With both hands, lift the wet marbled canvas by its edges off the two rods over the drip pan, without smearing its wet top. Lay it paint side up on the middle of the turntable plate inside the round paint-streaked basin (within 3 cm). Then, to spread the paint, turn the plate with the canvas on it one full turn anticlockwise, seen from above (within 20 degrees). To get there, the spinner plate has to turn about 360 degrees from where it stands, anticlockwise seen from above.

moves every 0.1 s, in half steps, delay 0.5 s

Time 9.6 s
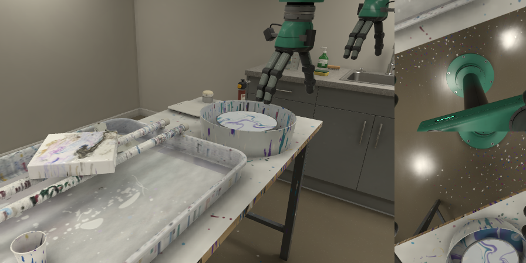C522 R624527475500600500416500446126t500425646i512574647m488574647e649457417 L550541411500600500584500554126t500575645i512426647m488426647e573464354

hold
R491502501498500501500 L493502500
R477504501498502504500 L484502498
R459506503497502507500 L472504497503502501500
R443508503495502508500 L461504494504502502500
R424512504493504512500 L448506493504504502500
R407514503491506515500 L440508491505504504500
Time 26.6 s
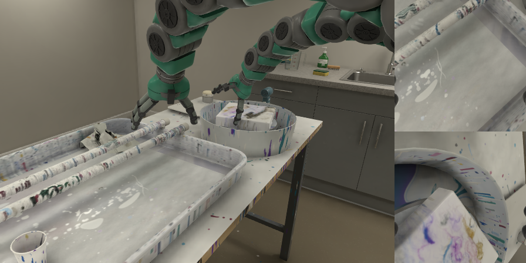C522 R529585521464579550454438564126t500425646i512574647m488574647e581503436 L480565426486587547597503523126t500575646i512426647m488426647e527484346

R567510483503486501500t500495498
R584510486503484501500 L500500500
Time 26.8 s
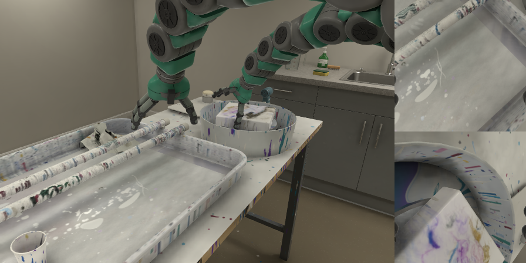C522 R530588521463579549454439564126t500425646i512574647m488574647e581504437 L480565426486587547597503523126t500575646i512426647m488426647e527484346

R595512500503480501500t500496498
R597512518501478502500
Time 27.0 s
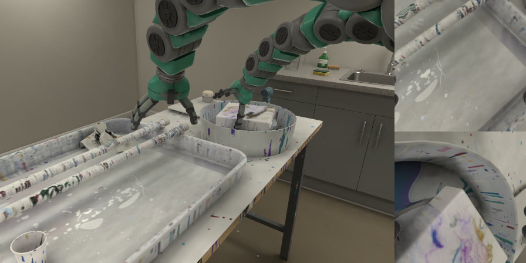C522 R531588520464579549453439564126t500428647i512574647m488574647e582503437 L480565426486587547597503523126t500575646i512426647m488426647e527484346

R594512542501478502500t500495498
R583510566501478502500t500492497 L501502502
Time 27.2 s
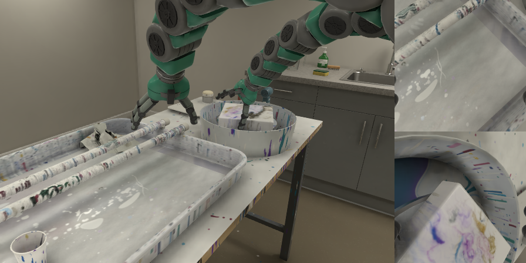C522 R533588519462579548452439563126t500427646i512574647m488574647e586499438 L480565426486587547597503523126t500575646i512426647m488426647e527484346

R568510584504478502500t500491497e589520595
R550510596504478502500t500490496 L500500500
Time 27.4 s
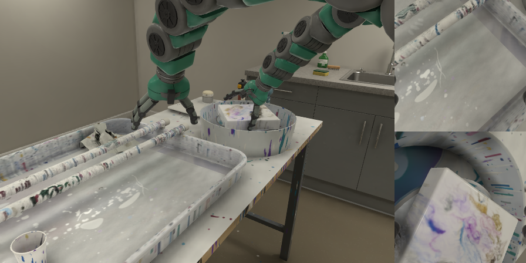C522 R541588517460579546448439560126t500427646i512574647m488574647e596494441 L480565426486587547597503523126t500575646i512426647m488426647e527484346

R530510606504478502500t500490496
R509508613505478504500
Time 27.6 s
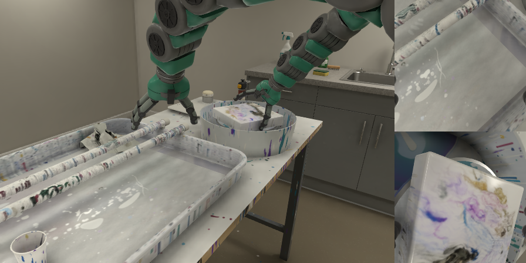C522 R552588517457579543444439556126t500428647i512574647m488574647e609491449 L480565426486587547597503523126t500575646i512426647m488426647e527484346

R484510608504480507500t500490496
R463510602504480507500t500490496
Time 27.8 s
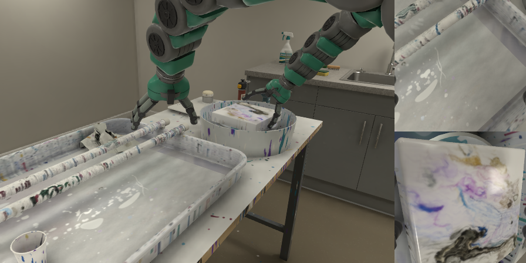C522 R563589524453580537438440551126t500429647i512574647m488574647e620491458 L480565426486587547597503523126t500575646i512426647m488426647e527484346

R448510586506480506500t500491496
R441510571507482507500
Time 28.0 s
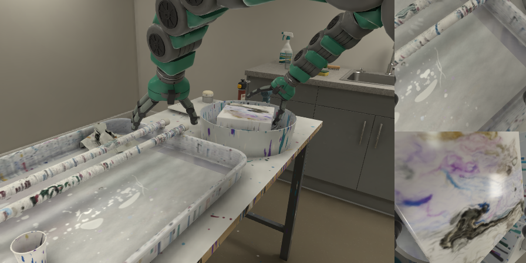C522 R568589533451581533434441546126t500429647i512574647m488574647e625493466 L480565426486587547597503523126t500575646i512426647m488426647e527484346

R443510551506486510500
R454510532505488508500t500495497
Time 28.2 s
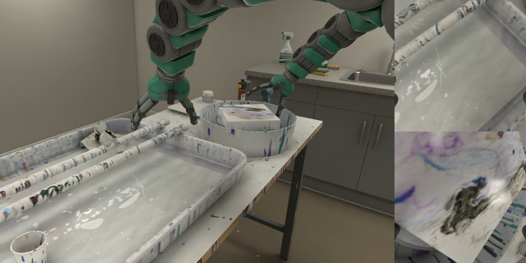C522 R569589544449581529430441541126t500427646i512574647m488574647e626496477 L480565426486587547597503523126t500575646i512426647m488426647e527484346

R469512518505492508500t500497498
R480510510t500498499
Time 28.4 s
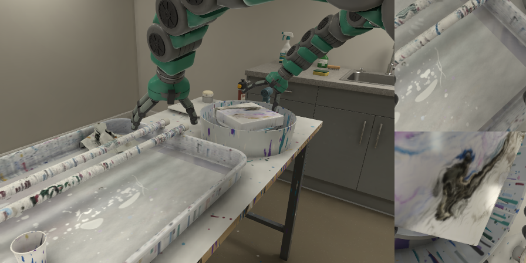C522 R565589554447581524427442536126t500424645i512574647m488574647e624502487 L480565426486587547597503523126t500575646i512426647m488426647e527484346

R493508504t500499499
R497504502t500499499
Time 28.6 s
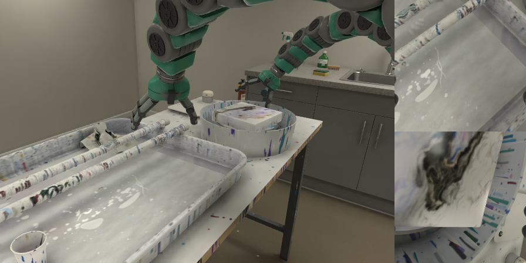C522 R559589562446581521425442531126t500422645i512574647m488574647e620507494 L480565426486587547597503523126t500575646i512426647m488426647e527484346

R498500501t500500499
R498494501503498505500t500499500
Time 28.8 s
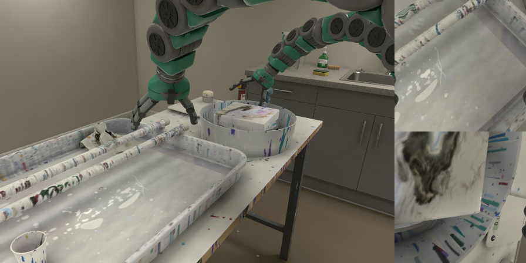C522 R554588565445581519424442528126t500421644i512574647m488574647e618511498 L480565426486587547597503523126t500575646i512426647m488426647e527484346

R500486500t500501501
R502472503t500502502
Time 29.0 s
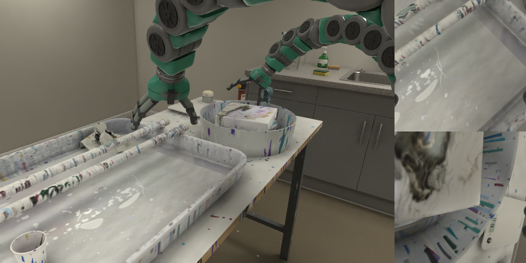C522 R552588566444581519424441527126t500421644i512574647m488574647e617512499 L480565426486587547597503523126t500575646i512426647m488426647e527484346

R506450510t500503502
R502438503501502502500t500503501
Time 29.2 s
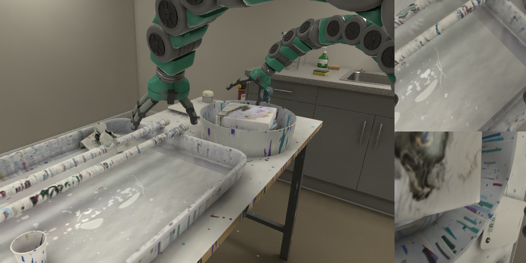C522 R552588566444581519424441527126t500422644i512574647m488574647e617512499 L480565426486587547597503523126t500575646i512426647m488426647e527484346

R485440474501510502500
R466452439500520500500
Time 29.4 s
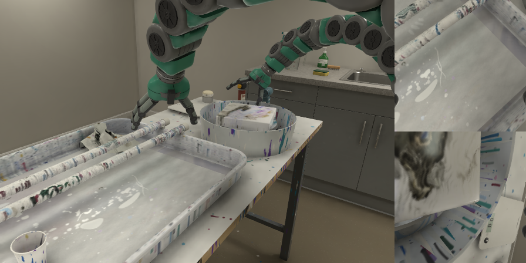C522 R552588566443580519425439526126t500421643i512574647m488574647e617512499 L480565426486587547597503523126t500575646i512426647m488426647e527484346

R455474415500528500500
R451492405499532498500
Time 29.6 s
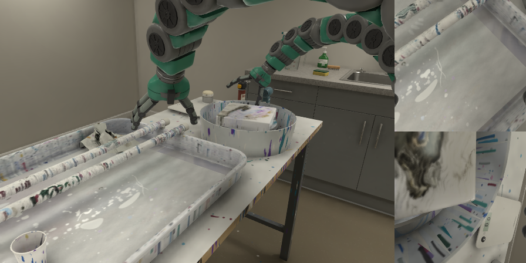C522 R551586566442579520425439525126t500422644i512574647m488574647e618511498 L480565426486587547597503523126t500575646i512426647m488426647e527484346

R451502401499532498500
R451500401499534498500e424474375
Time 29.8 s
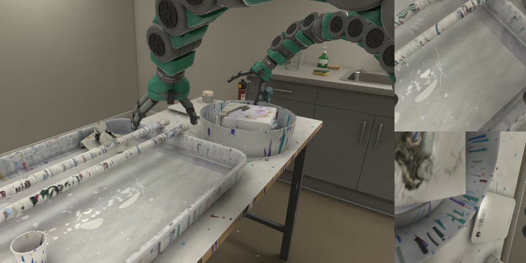C522 R552579567442579520425439526126t500424645i512574647m488574647e619508497 L480565426486587547597503523126t500575646i512426647m488426647e527484346

R452502400499534498500
R456498405499534498500
